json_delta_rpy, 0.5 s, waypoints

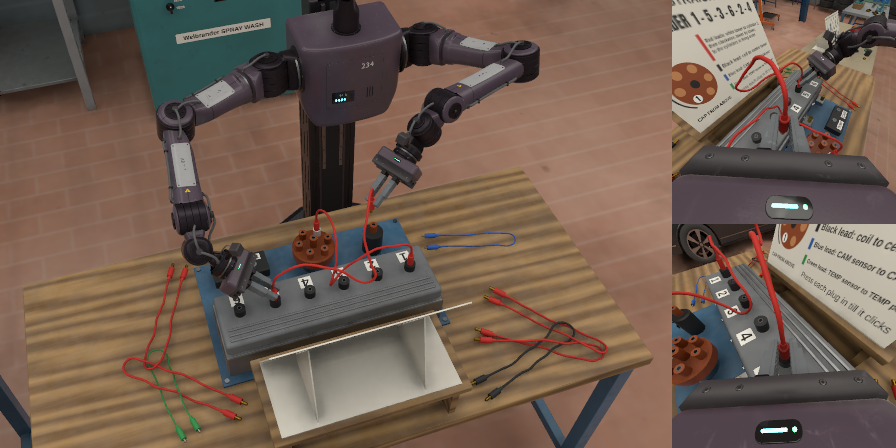R 622 -374 168, 43 73 -54, 86 -50 1, 14. L 537 -93 312, 43 -76 -49, -87 -49 0, 14. Base. Camera 1624 -561 1590, -62 21 -76, 32 95 1

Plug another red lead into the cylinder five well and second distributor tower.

{"right": {"position": {"x": 0.0, "y": 0.0, "z": -2.0}, "rotation": {"roll": 0.2, "pitch": 0.7, "yaw": -0.1}, "grip": 0.00}, "left": {"position": {"x": 1.3, "y": -0.6, "z": -1.0}, "grip": 0.00}}
